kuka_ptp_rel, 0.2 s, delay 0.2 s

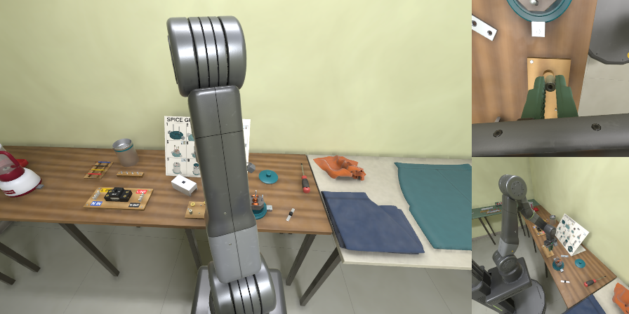R joints -19 31 112 1 37 -79, 419 56 121, 0 1 -100, -99 -12 0, 12. Torso joints 487. Base. Camera -84 4 738, 76 3 -64, 4 -100 0

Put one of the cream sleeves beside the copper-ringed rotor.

PTP_REL {A1 6.38, A2 -1.42, A3 -1.85, A4 -0.03, A5 3.28, A6 -6.35}
GRIP(8.9)
